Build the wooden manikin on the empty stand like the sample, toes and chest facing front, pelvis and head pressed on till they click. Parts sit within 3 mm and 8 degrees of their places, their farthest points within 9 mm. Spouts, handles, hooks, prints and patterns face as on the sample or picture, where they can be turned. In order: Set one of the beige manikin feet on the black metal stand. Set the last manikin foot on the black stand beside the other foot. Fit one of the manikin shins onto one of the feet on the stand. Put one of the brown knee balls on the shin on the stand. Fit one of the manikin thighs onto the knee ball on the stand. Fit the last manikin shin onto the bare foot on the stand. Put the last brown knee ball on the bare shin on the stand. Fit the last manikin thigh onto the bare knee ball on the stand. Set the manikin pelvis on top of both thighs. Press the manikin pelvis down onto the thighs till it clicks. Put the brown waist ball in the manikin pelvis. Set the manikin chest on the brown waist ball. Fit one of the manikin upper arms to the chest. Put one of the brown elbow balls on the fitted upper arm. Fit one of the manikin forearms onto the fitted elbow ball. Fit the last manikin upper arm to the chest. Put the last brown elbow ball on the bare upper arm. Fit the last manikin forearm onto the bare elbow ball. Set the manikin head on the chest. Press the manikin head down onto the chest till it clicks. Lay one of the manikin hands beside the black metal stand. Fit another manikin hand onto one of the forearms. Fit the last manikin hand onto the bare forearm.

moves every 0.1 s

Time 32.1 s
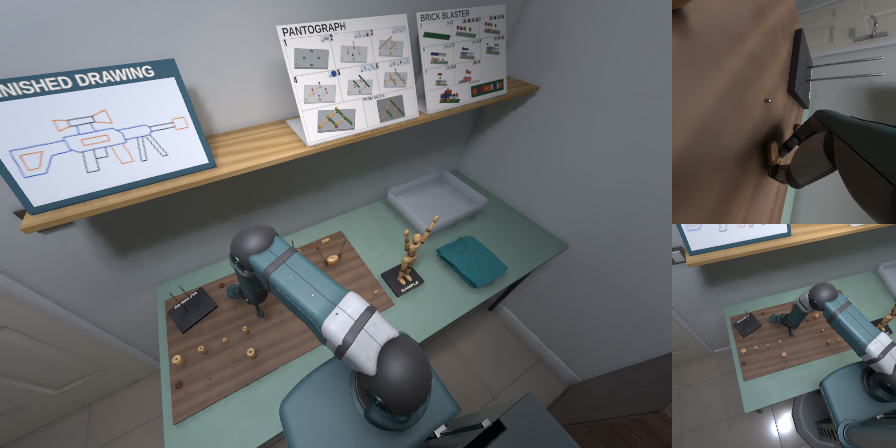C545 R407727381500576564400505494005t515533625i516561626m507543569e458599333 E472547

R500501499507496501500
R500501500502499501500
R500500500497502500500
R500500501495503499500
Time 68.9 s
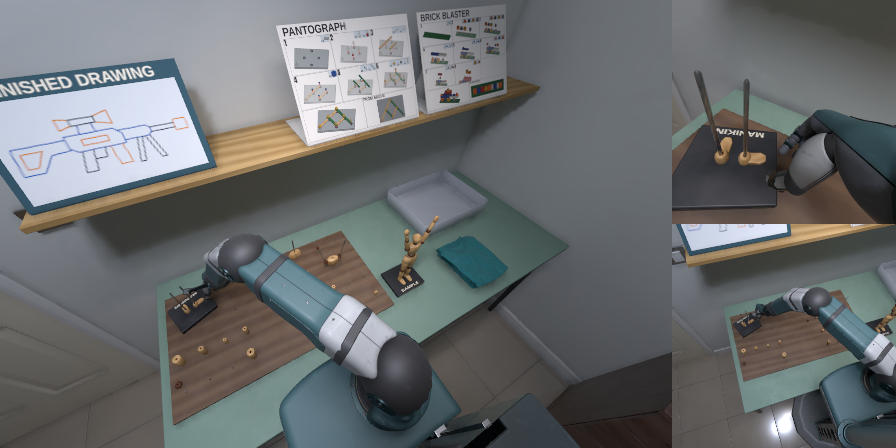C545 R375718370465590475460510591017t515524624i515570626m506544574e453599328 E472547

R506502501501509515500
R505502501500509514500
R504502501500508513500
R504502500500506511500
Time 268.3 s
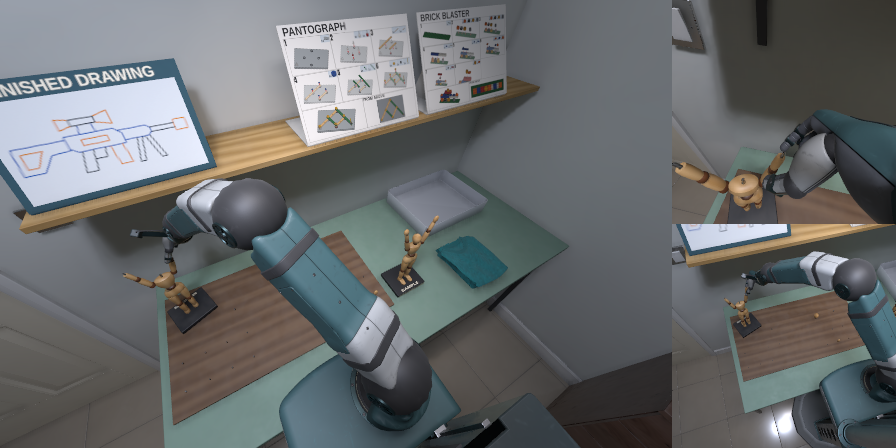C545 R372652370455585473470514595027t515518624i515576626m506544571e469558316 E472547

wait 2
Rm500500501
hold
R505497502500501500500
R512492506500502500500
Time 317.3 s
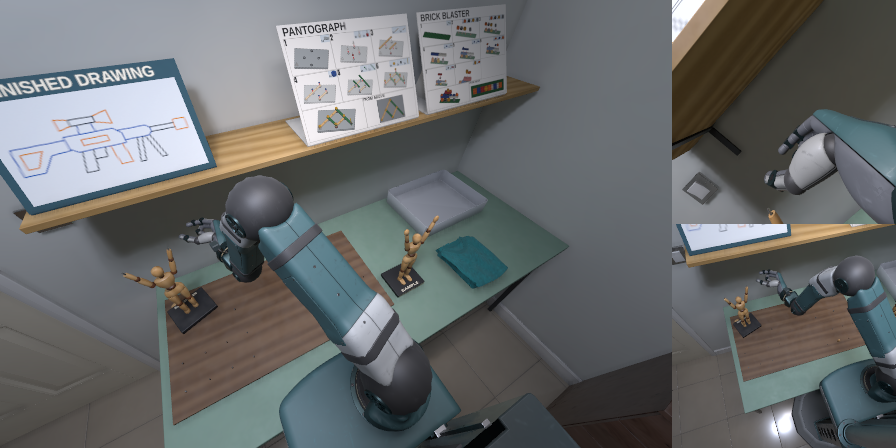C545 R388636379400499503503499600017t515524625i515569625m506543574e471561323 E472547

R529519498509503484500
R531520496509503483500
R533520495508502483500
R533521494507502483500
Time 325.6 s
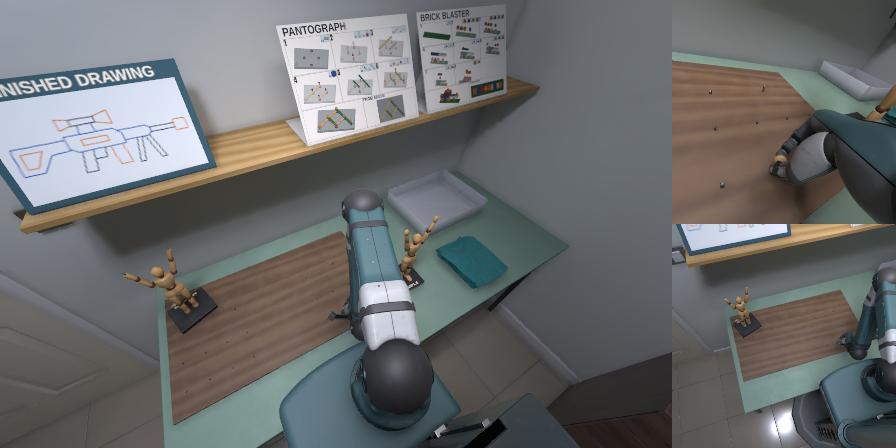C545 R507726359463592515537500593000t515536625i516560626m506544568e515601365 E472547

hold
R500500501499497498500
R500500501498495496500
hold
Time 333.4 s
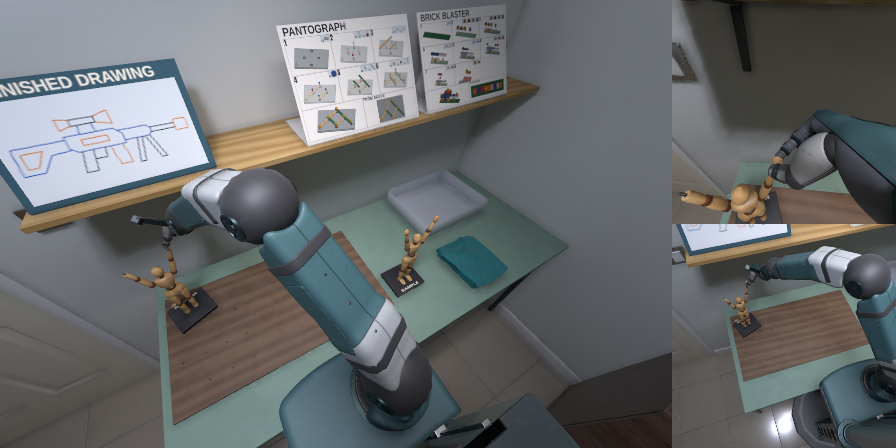C545 R373641372444580477478513597002t515533624i516556625m507545562e474552314 E472547

R500503500
R500502500
R500502499
R499503500
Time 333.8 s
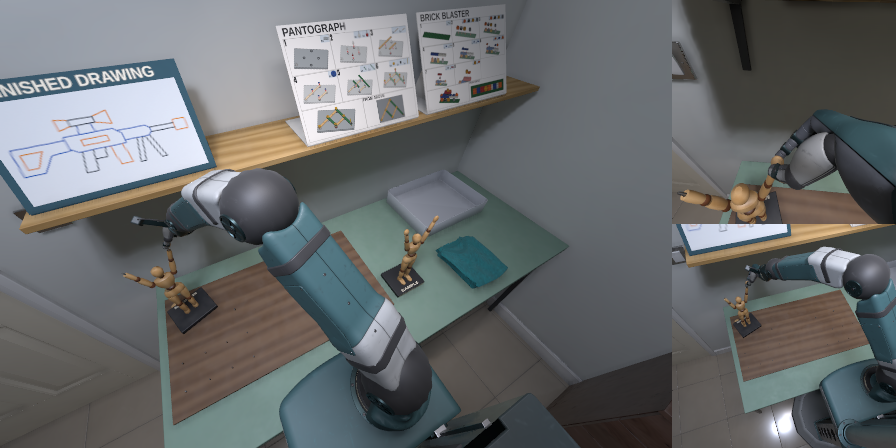C545 R373642372444580477478513597002t516534624i516556625m507545562e474553314 E472547

R499503500
hold
hold
R500501499
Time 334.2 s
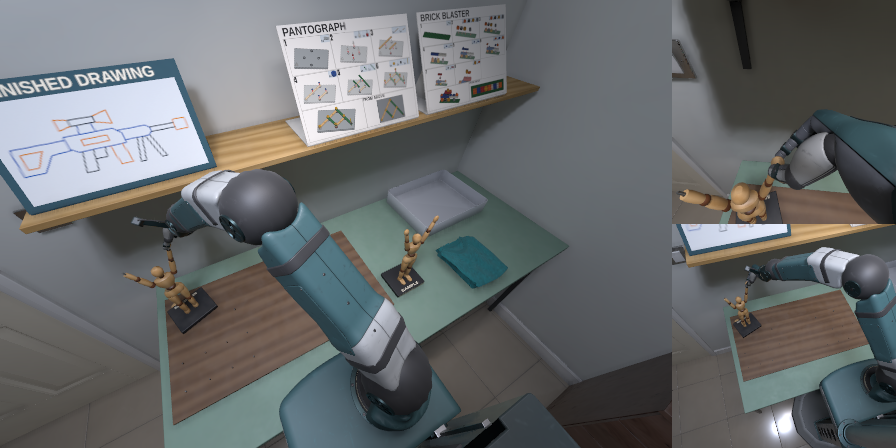C545 R373643372444580477478513597002t515533624i516556625m507545562e474553315 E472547

R500503499
R500503499
R500502499
hold
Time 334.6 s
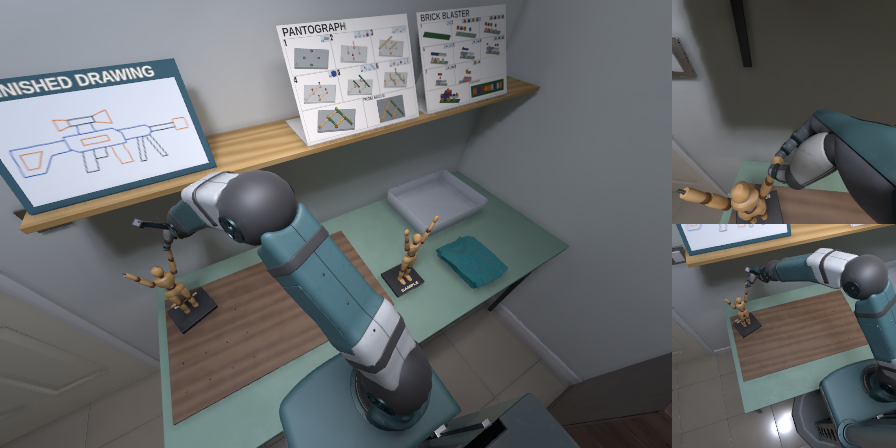C545 R373644372444579477478513597002t515533624i516556625m507545562e473553315 E472547

R500501500
R500501500
hold
hold
R503501496502499501500
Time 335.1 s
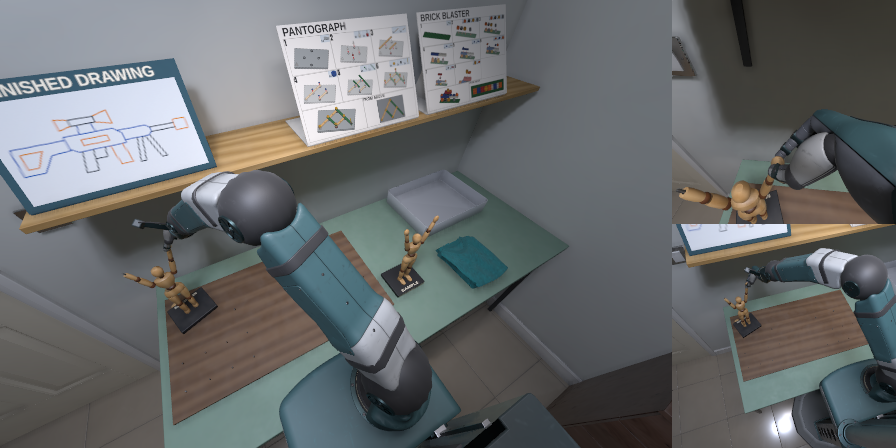C545 R373644372444579477478513597002t515533624i516556625m507545562e473554315 E472547

R506503492503498502500
R508502489505497504500
R508500489507497505500
R506500490506497504500
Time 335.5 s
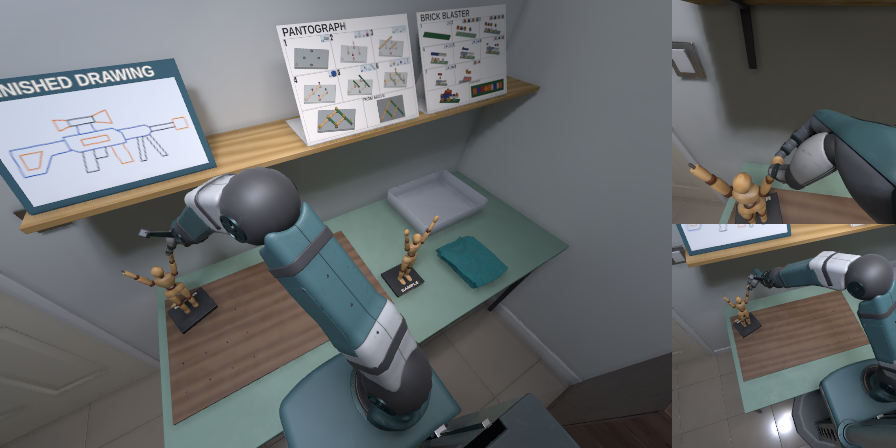C545 R376645368441578480474505596002t516534624i516556625m507545562e475551313 E472547

R504500492504497502500
hold
hold
hold
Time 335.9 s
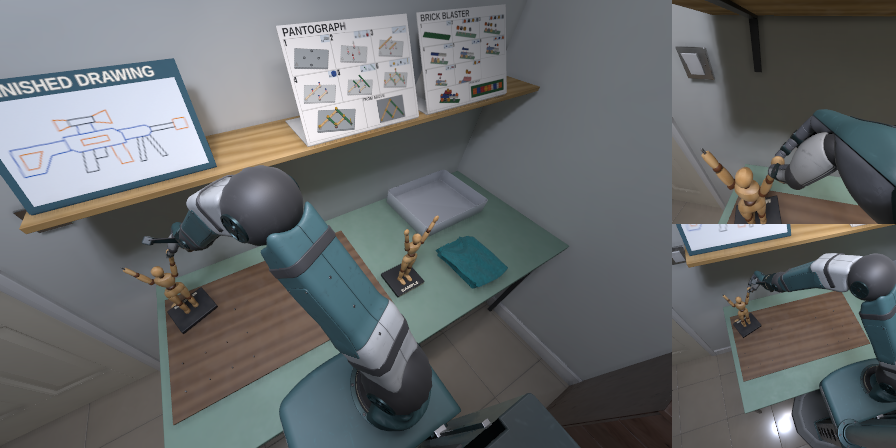C545 R377645366440578482471500596002t515534624i516556625m507545562e476550312 E472547

R500500500500500500500t500505499i500495499
Rt500499500i500499500
Rt500498500i500502500
Rt500496500i500504500
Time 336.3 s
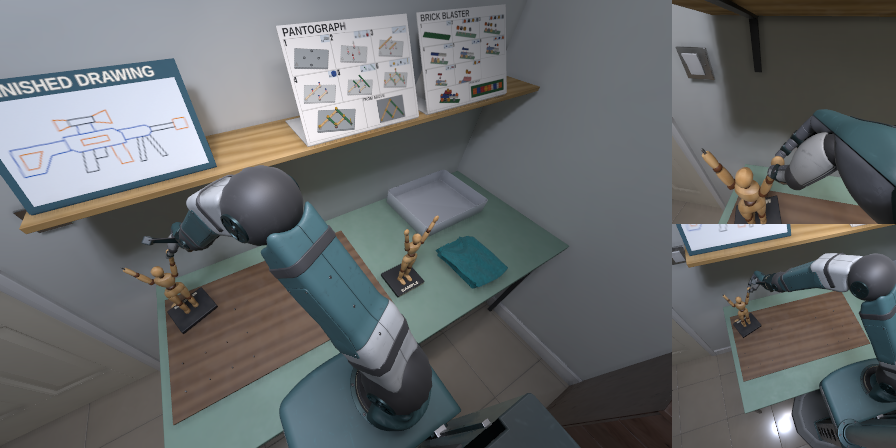C545 R377645366440578482471500596004t515532624i516557626m507545562e476550312 E472547

Rt500490500i499513499m500500502
Rt500491500i499512499m500499507
Rt500496500i499508499m500499505
Ri500502500m500499507
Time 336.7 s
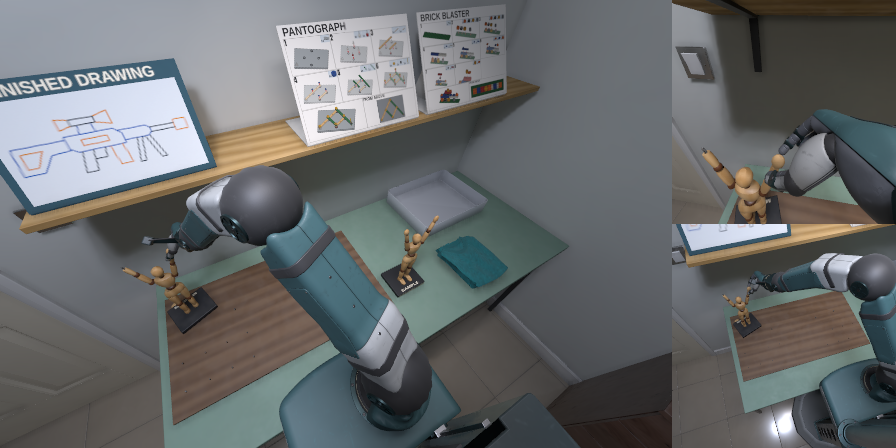C545 R377645366440578482471500596018t515523624i515569625m507544567e476550312 E472547

Rm500500506
Rm500500502
Rm499500502
Rm499500502
hold
R500500500499501500500t500504500i500496500
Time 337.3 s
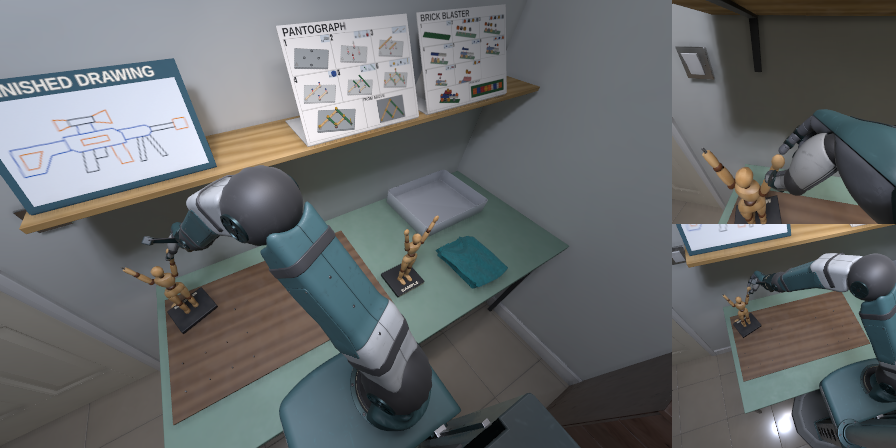C545 R377645366440578482471500596017t515524624i515569625m506543573e476550312 E472547

R500499501496502499500
R500499501496502498500t500504500i500496500
R500499501498501499500t500504500i500496500
R501500500499501500500i500496500
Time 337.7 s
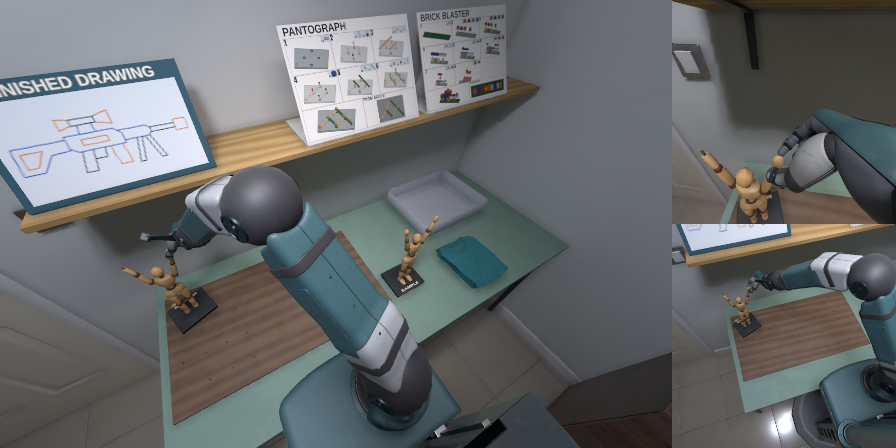C545 R377644366441578480473505596010t516529624i516565625m506543574e476550312 E472547

R501500500t500503500i500496500
Rt500503500i500496500
Rt499503500i500496500
R500500499501499500500t499504500i500495500
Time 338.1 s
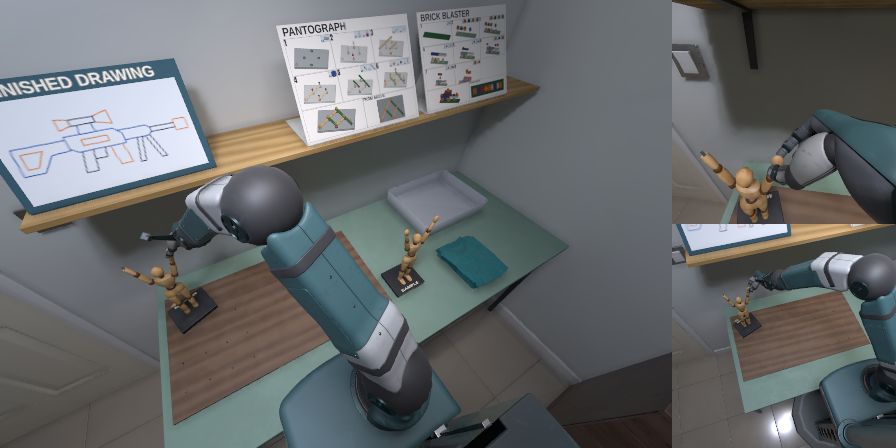C545 R377644366440578480474505596004t515533624i516560625m506543574e476550312 E472547

R501500497502498501500i500495500
R502500495503498501500t501500500i500499500
R502500495503498501500t501504499i501495498m500500499
R502500495503498501500t501508497i501492496m501500497
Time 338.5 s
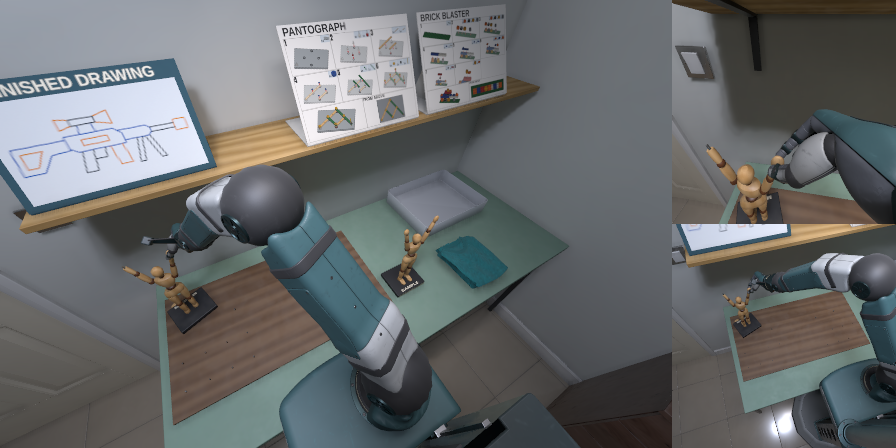C545 R377644365440578481472502596003t515533625i516559626m506543574e477549311 E472547

R501499495503498501500t501510497i502491497
R501499496502498501500m500500497
Rt500510497i501491497m500500497
Rt500506498i500494498m500500497
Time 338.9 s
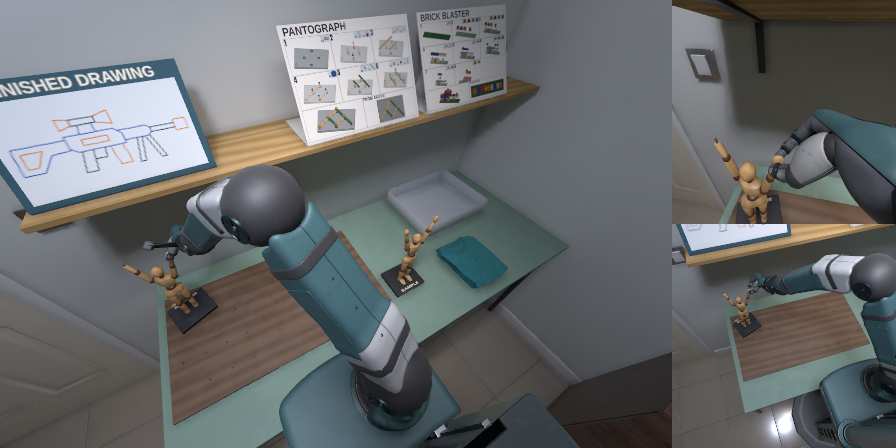C545 R378644363440578482469498595001t515535624i516557625m506544570e477549310 E472547

Rt500504499i500497499m500500497
R500500500500500500500m500500497
Rt500502500i500498500m500500499
Rt500501500i500499500m500500502
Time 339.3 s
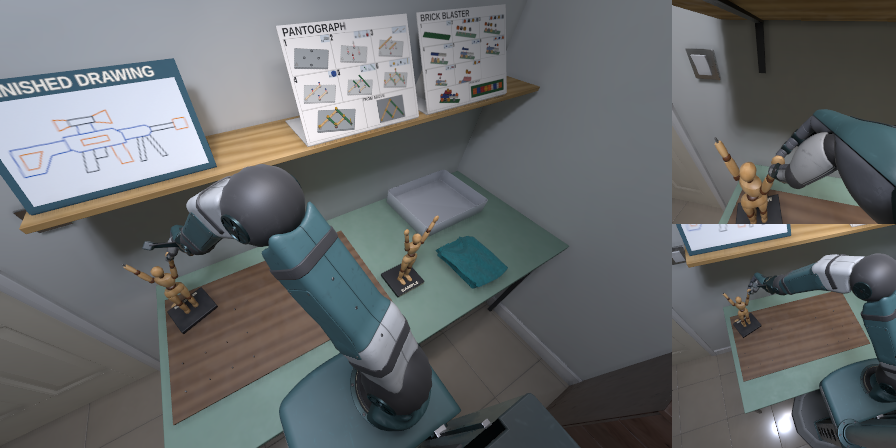C545 R378644363440578482469498595002t515534624i516559626m507544567e477549310 E472547

Rt500498500i500501500m500500502
Rt500496499i500504499
R500500500t500490500i499510500m500500502
Ri499510500m500500502
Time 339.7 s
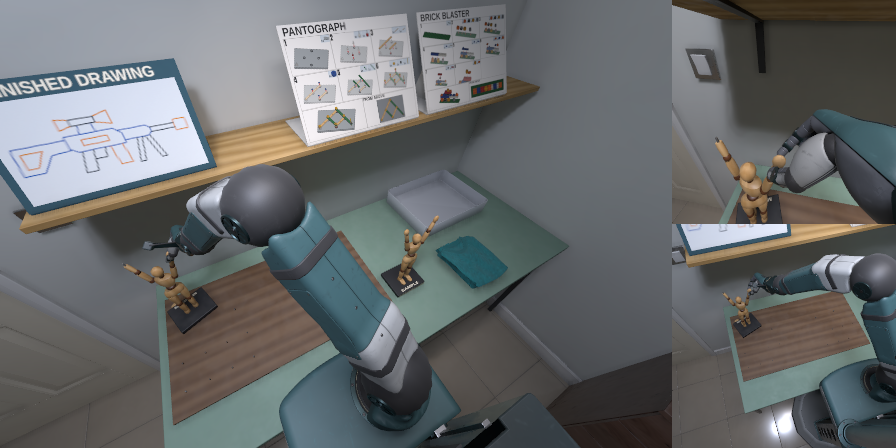C545 R378644363440578482469498595012t515527624i515565625m507544570e477549310 E472547

Rt500495500m500500502
Rm500500502
Rm500500502
Rm500500502
Rm500500502
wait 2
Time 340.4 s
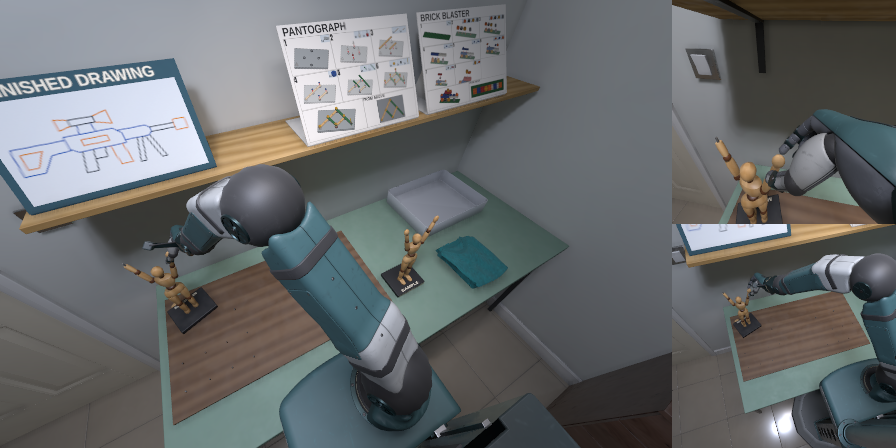C545 R378644363440578482469498595017t515525624i515570625m507544574e477549310 E472547

R508494502500501500500t500499501
R517490504500502499500
R529493501500501496500
R537501498501499492500
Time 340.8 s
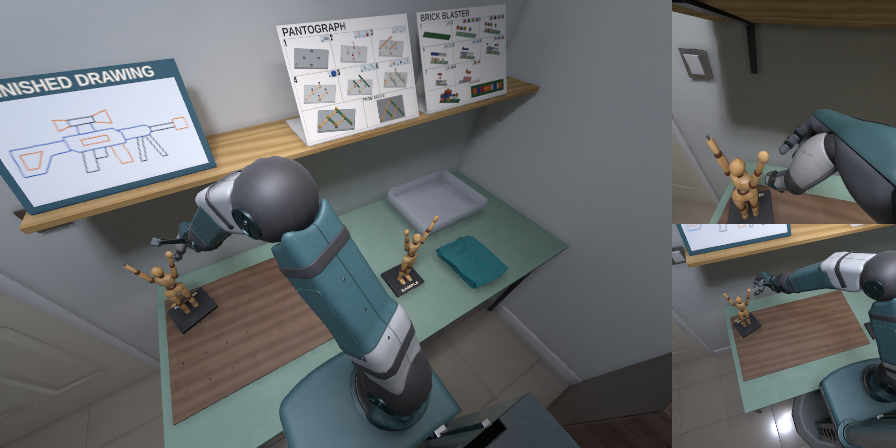C545 R387642364442580483470499596018t515523625i515570625m507544574e481545309 E472547

R543507495501497488500
R547510494501496486500
R550511493500496486500
R551511493500496486500
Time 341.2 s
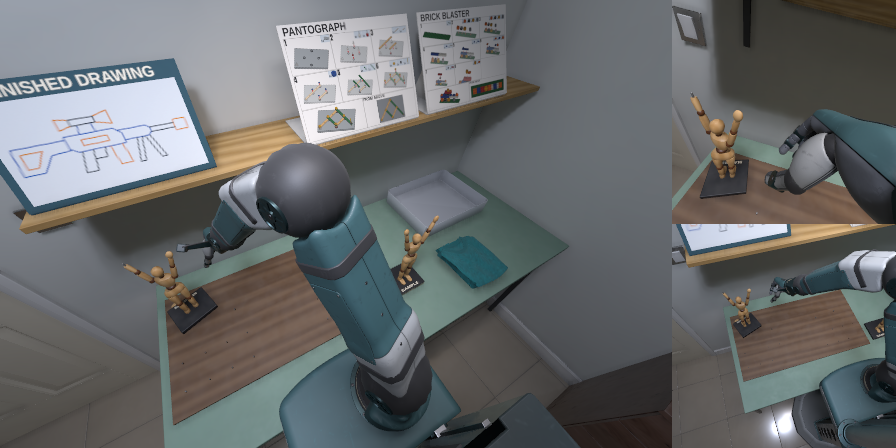C545 R408647361460590481466504594018t515524625i515570625m507544574e490539306 E472547

R550512493499496486500
R550512494499496486500
R550512494498495486500
R550512494497496486500
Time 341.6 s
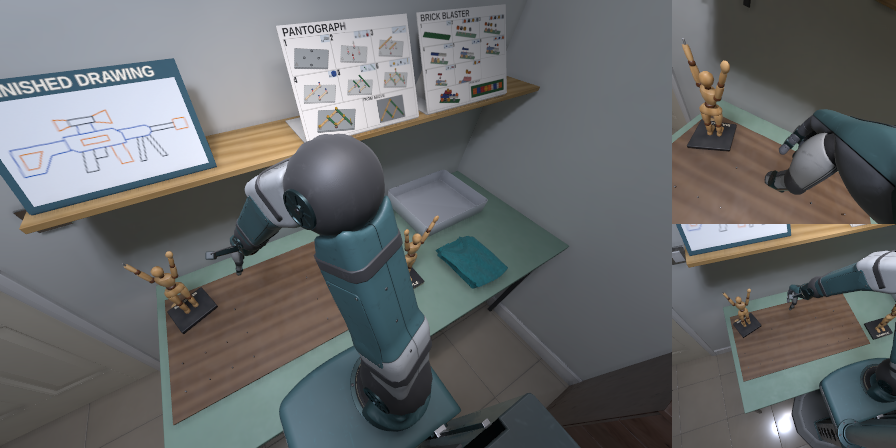C545 R429652358479595478461513591018t515524625i515570625m507544574e498536303 E472547

R550513494497496487500
R550513495496497488500
R551513495496497488500
R551512495495497489500
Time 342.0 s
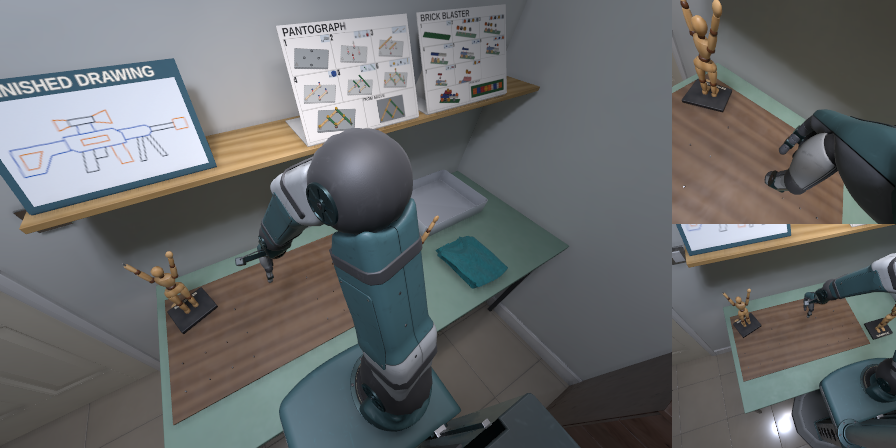C545 R451658355497596472460525588018t515524625i515570625m507544574e504534302 E472547

R550512495494498489500
R546511496494499490500
R538509497495499493500
R529507498496499495500
